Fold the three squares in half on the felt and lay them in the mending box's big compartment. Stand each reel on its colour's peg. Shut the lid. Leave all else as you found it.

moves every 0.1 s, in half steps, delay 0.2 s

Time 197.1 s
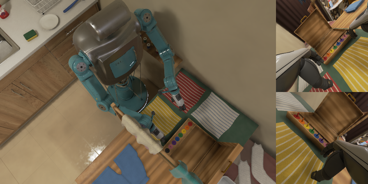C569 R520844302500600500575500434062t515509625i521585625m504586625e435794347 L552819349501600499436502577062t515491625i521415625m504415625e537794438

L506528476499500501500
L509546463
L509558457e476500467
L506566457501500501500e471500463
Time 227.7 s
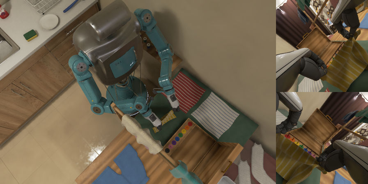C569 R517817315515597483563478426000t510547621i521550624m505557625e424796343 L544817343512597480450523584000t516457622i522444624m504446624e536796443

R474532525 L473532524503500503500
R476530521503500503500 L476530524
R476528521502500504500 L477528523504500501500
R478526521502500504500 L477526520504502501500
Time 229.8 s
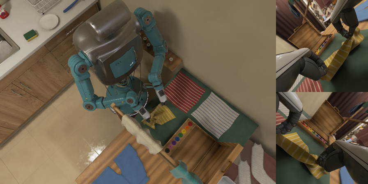C569 R501830330510599489564485425000t511547621i521550624m505556625e409802350 L529829358507599487450515585000t516457622i522444624m504446624e528803454

R507450493499500499500 L507452493e516490482
R507450493497500497500 L507450493499500499500
R508452494 L508452494499500499500
R507452495499500499500 L508452494497500500500
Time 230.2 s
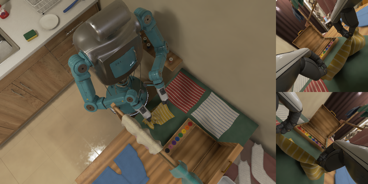C569 R503820329511599487564483425000t511547621i521550624m505556625e413801348 L530820356509599486450517585000t516457622i522444624m504446624e531801451

R505452494499502499500 L507452495499500499500
R507452493499500499500e522484482 L507450493497500497500
R507452493499500499500e523484480 L507452493
R507452493497500497500e523484483 L507452493499500499500
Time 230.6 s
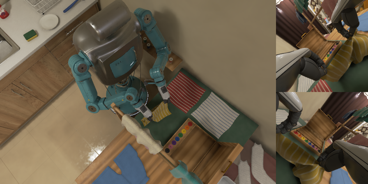C569 R504810327512598486564482425000t511547621i521550624m505556625e417798345 L531810355510598484450519585000t516457622i522444624m504446624e533799446

R507454495 L507454495499500499500
R504470496 L505472497
R501490499t509526486 L501490499
hold
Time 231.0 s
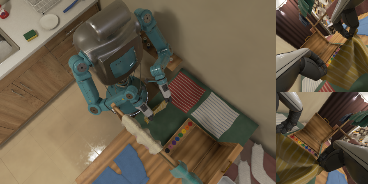C569 R506800326514598485564479426000t511547621i521550624m505556625e422796342 L533800354511598482451521584000t516457622i522444624m504446624e535796442

hold
hold
B495499500
B482497500
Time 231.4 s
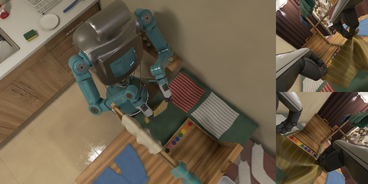C569 R506800326514598485564480426000t511547621i521550624m505556625e422796342 L533799353511598482451521584000t516457622i522444624m504446624e535796441

B467494500
B456491500
R496498504499500499500 B452490500
R500500500 B456491501
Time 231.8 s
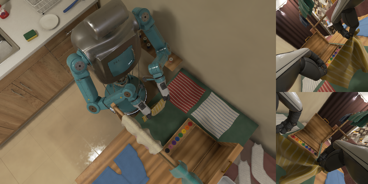C569 R498800332513598485564480426000t511547621i521550624m505556625e412796350 L525800360510598483450520584000t516457622i522444624m504446624e525796449

B466493501
B482497500
hold
hold
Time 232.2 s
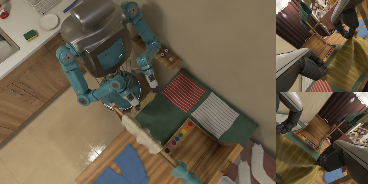C569 R483799344514598484564479426000t510547621i521550624m505556625e399796359 L510799371511598482450521584000t516457622i522444624m504446624e512796459

hold
hold
hold
hold
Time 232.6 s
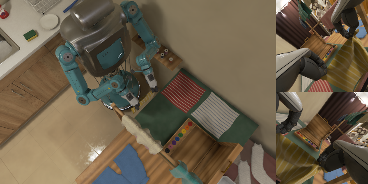C569 R484800343514598485564479426000t510547621i521550624m505556625e400796359 L511799371511598482450521584000t516457622i522444624m504446624e513796458

hold
hold
R484500521504500504500 L484500521503500503500
R472502540507500507500 L471502541509500505500
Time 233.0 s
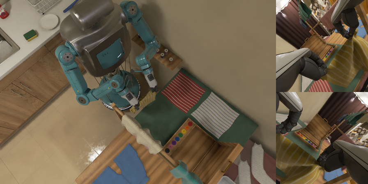C569 R484800343514598485564479426000t510547621i521550624m505556625e400796359 L511799371511598482450521584000t516457622i522444624m504446624e513796459

R470504546509500508500 L470506546510500507500
R474506538509500508500 L474508538512500505500
R482510526510500509500 L480510528513500506500
R490514518510500509500 L488512516512500508500
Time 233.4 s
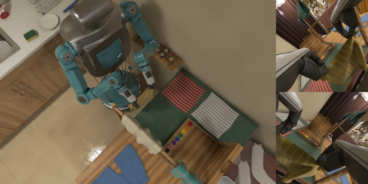C569 R478800351510599490565486425000t511547621i521550624m505556625e399798362 L506800379507599488450514585000t516457622i522444624m504446624e511798461

R496522507509502508500 L496522507510500507500
R500532500506502508500 L500536500509500505500
R503548497507500507500 L503548497509500505500
R504558496507500507500 L504558496509500505500
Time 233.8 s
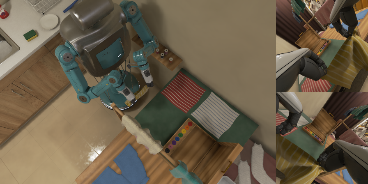C569 R476804354503600497565495424000t511547621i521550624m505556625e399799363 L503804382502600496449505586000t516457622i522444624m504446624e510799462

R504562496506500505500 L504562496507500504500
R504560496506500505500 L504562496507500504500
R504556496506500505500 L505556497504500504500
R505550494e487502502 L507550495503500503500
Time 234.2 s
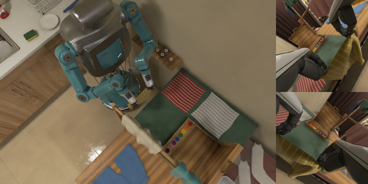C569 R477818354498600502565503424000t511547621i521550624m505556625e396801366 L504818381499600503449497586000t516457622i522444624m504446624e508801465

R505548494503500503500 L507548495503500503500
R505546494503500503500 L505546494504500501500
R507546495504500501500 L505544494504500501500
R507540495504500501500 L505540494503500503500
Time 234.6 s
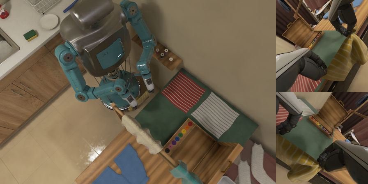C569 R478828352495600505565507424000t511547621i521550624m505556625e394801367 L505828380497600506450494586000t516457622i522444624m504446624e507802467

R504524496 L504526496
R501508499
hold
hold
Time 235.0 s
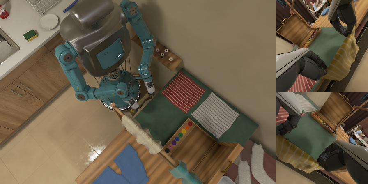C569 R479835352494600507565509424000t510547621i521550624m505556625e394802368 L506835379495600508450491586000t516457622i522444624m504446624e506803467

hold
hold
hold
hold
